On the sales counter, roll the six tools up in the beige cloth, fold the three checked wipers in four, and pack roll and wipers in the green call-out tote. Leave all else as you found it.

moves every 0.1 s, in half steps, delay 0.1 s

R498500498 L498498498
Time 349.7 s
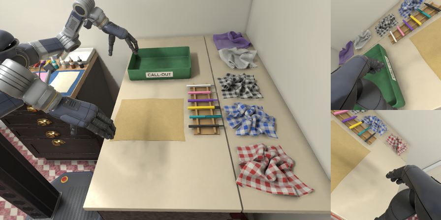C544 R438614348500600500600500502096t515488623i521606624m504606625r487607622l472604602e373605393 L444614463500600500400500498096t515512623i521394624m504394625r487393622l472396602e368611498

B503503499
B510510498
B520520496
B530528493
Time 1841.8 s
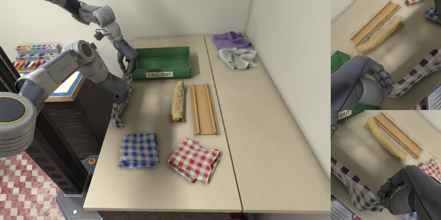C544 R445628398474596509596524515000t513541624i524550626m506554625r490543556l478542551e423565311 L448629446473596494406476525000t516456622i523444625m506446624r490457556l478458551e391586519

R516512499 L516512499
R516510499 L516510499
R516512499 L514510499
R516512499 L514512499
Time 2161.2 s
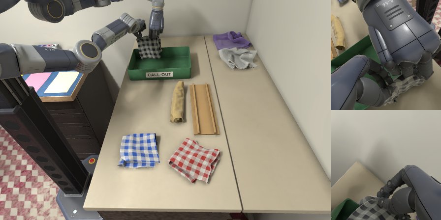C544 R456624527514591539498461592000t514537626i524548625m509551627r489543556l478542551e423588410 L474624526486591538511463592000t518459623i524443625m506445623r490457556l478458551e413571531

R492504490 L498504490500498500500
R492506488 L500504488
R491506486 L501504486
R491506484498502502500 L499506484498500500500
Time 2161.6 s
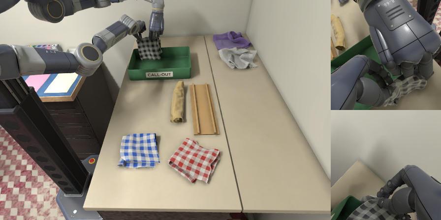C544 R455625525515591539498461592000t514537626i524548625m509551627r489543556l478542551e424590408 L475625524485591538511463592000t518459623i524443625m506445623r490457556l478458551e413572530

R491508484 L499506484i498508498
R491508486 L499504484
R491506484498500500500 L499504482
R491504482 L499504482498500500500t499488496i499508497
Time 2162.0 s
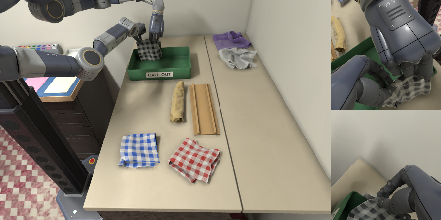C544 R455627522515591538499461592000t514537626i524548625m509551627r489543556l478542551e425592405 L474627521485592537511464593000t518459623i523443625m506445623r490457556l478458551e413573530

R491504482498500500500 L501504482
R491506482 L501502482498500498500m500505499
R493506482498500502500 L499502480498500498500
R491504482 L499504480t499488495i498509497m500506498
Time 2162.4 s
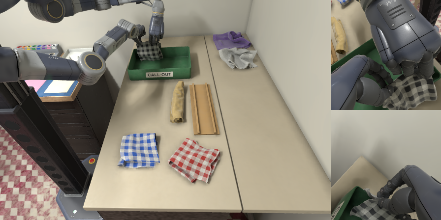C544 R455628518515592537500463593000t514537626i524548625m509551627r489543556l478542551e427594401 L474628518485592536511466593000t518459623i524443625m506445624r490457556l478458551e413575530

R491504482498500500500 L499504482498498500500t499487495
R493506482496500500500 L499504482
R493506482 L499504482498500500500
R491506484 L499504482
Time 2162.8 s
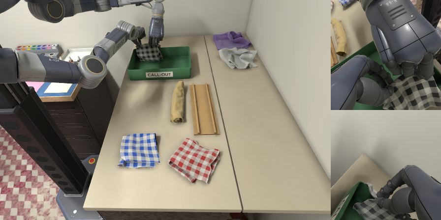C544 R455629515515592535500465593000t514537626i524548625m509551627r489543556l478542551e428596398 L474629514484593534510467594000t518459623i524443626m506445624r490457556l478458551e413577529

R493506484498500500500 L501504482496500498500i498510497
R493506482496500502500 L501504482
R491508482 L499506482498500500500
R491508484498500500500 L499506482498500500500m500506497
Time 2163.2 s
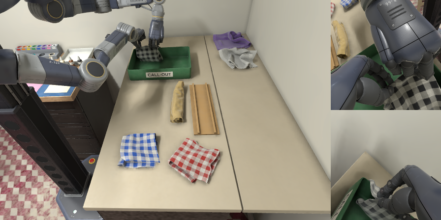C544 R455631511514593533500466594000t514537626i524548625m509551627r489543556l478542551e429598394 L474631511484593532510469595000t518460623i524444626m506445624r490457556l478458551e413579529

R491508484498500500500 L499506484
R493506486 L499504486e504498498
R492504488498500500500 L500502488498498500500
R492502490 L500500490
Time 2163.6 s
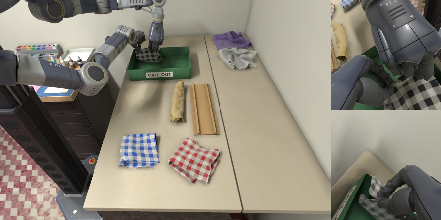C544 R454633509515593532500467595000t514537626i524548625m509551627r489543556l478542551e429600392 L474633508484594531510470595000t518460623i524444626m507446624r490457556l478458551e413579529

R492502492 L500500492t499486495
hold
Li498510496
hold
L498498498t499486494m499507497
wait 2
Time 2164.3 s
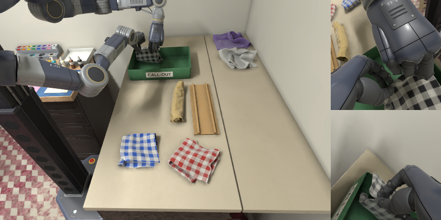C544 R454633508515594532500468595000t514537626i524548625m509551627r489543556l478542551e429600391 L474633507484594531509471595000t518460623i524444626m506446624r490457556l478458551e413580528

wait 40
R492500496 L500498496
R492502494498500502500 L500500494
R492502492 L498502490498500498500
R492502492 L498502488
R492506488498500500500 L498502488
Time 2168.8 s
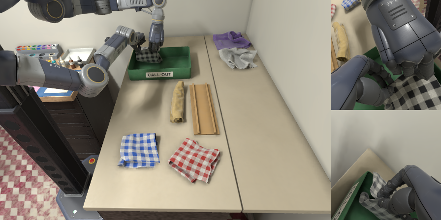C544 R454633507514594531501468595000t514537626i524548625m509551627r489543556l478542551e430600391 L474634506484594530509471595000t518460623i524444626m506446624r490457556l478458551e413580528

R493506486 L499504484
R491506484 L497506484498500500500
R491508484498500500500 L497506484
R493508486 L499506484498500498500
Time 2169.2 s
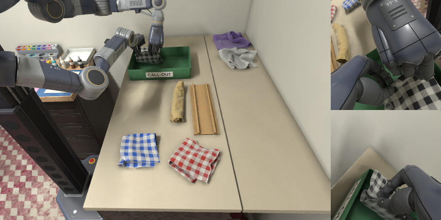C544 R454635505515594530501469595000t514537626i524548625m509551627r489543556l478542551e430602389 L473635504484594529509472596000t518460623i524444626m506446624r490457556l478458551e413582528

R493506486498500502500 L499506486498500498500
R493506486498500502500 L499506486
R493508486498500500500 L497506486498500500500
R493508486496500500500 L497506486
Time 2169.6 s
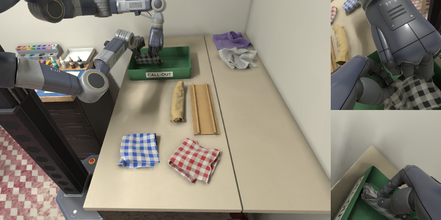C544 R454637501514595529501471596000t514537626i524548625m509551627r489543556l478542551e430603386 L473637501485595528509473596000t518460623i524444626m506446624r490457556l478458551e413584527

R492508488 L499506486498500498500
R494508488 L498506488496500498500
R494508488498500502500 L498506490
R492508490 L498506488498498500500
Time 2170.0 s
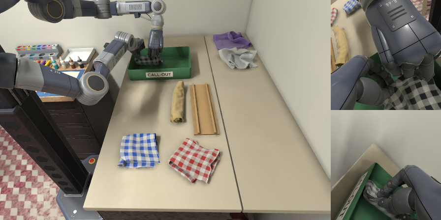C544 R454639499515595527501472596000t514537626i524548625m509551627r489543556l478542551e430604385 L473639499485595526509475596000t518460623i524444626m506446624r490457556l478458551e412585527

R492508490496500500500 L498508488
R494508488 L500508488498500500500
R494508488498500500500 L498506488
R492508488498500500500 L498506490498500500500
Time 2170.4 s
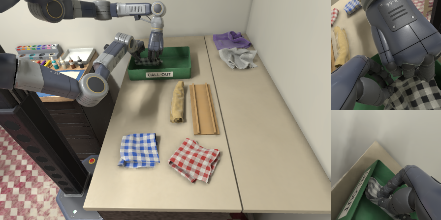C544 R454641497514596525501474597000t514537626i524548625m509551627r489543556l478542551e430605384 L473641496485596524509477597000t518460623i524444626m506446624r490457556l478458551e413587526

R492508488 L498508490496500500500
R494510490496500502500 L498508488
R494510490 L498506490498498500500e504500498
R492506492498500500500 L498506492e504498498
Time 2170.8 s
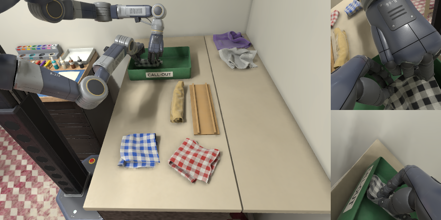C544 R453643495514596523501476597000t514537626i524548625m509551627r489543556l478542551e429606383 L473643494484596522509479597000t518460623i524444626m506446624r490457556l478458551e413588526

R494508492 L500506492498500498500
R494508492498500500500 L500506490498500498500
R494508490 L498506490
R492508492498500500500 L498508492498500500500
